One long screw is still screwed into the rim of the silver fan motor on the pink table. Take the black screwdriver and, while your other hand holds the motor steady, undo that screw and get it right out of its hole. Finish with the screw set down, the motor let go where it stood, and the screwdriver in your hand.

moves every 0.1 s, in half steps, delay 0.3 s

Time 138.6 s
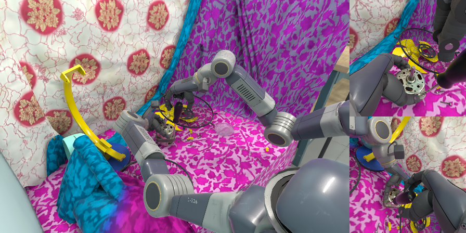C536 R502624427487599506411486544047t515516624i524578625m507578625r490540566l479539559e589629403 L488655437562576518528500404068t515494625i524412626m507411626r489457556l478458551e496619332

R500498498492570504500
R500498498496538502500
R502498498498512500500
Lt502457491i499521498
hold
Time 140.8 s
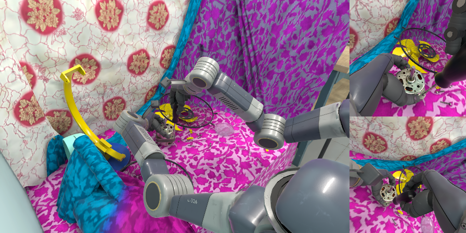C536 R501624428489599504460492591022t515529624i523565625m506566625r490541559l479540553e576626396 L488655437562576518528500404068t515494625i524412626m507411626r489457556l478458551e496619332

R494500502498390496500r500501499l500501499
R502500500500390500500t501516495i500493498r500501499
R508500500500392504500
R516500501501392510500t500518495i499492498m500491497r499501500
R522502503501394516500
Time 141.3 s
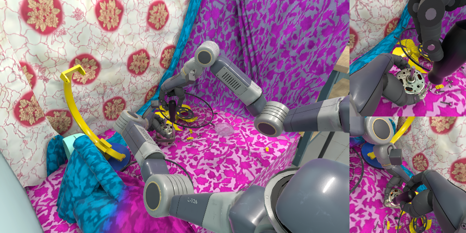C536 R497624430501600500402501519022t515529624i523565625m506566625r490542556l478542551e579620405 L488655437562576518528500404068t515494625i524412626m507411626r489457556l478458551e496619332

R524502503501408518500
R522502501503430518500t501517495
R514502501503462510500
R506500500502488502500t501516495i499493498
R502500498500498500500
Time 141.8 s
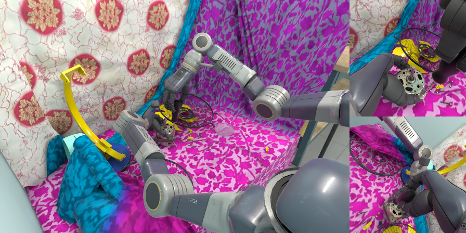C536 R501624431489599498428490431022t515529624i523565625m506566625r489543556l478542551e579608412 L488655437562576518528500404068t515494625i524412626m507411626r489457556l478458551e496619332

Rt500515495
Rt500511497i500495499m500493498
Rt500504499i500498499m500498499
Rt500499500i500501500m500501500
Rt500498500i500502500m500502500
Rt500497500i500504500m500503500
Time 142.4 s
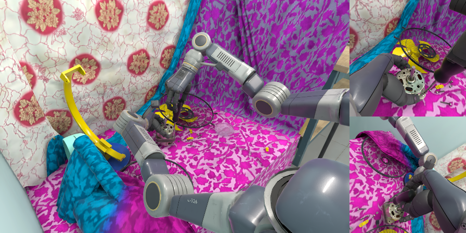C536 R502624431486599497436489424022t515529624i523565625m506566625r489543556l478542551e578606412 L488655437562576518528500404068t515494625i524412626m507411626r489457556l478458551e496619332

Rt500496500i500505500m500504500 Lt503456491
Rt500490500i500510500m500509500r500499502l501498503
Rr500498506l500499503
Rr500499504l501498506
Rr500499503l500499503
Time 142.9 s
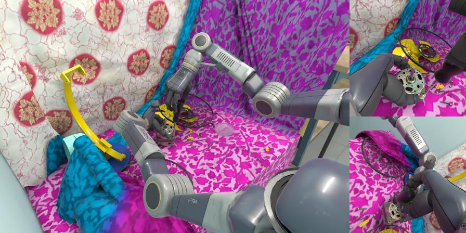C536 R502624431486599497436489424029t515525624i524569625m506570625r489543556l478542551e578606412 L488655437562576518528500404068t515494625i524412626m507411626r489457556l478458551e496619332

Rr500500502l501498504
Rl501499503
Rr500500502
Rr500500502
Rr500500502l500500501
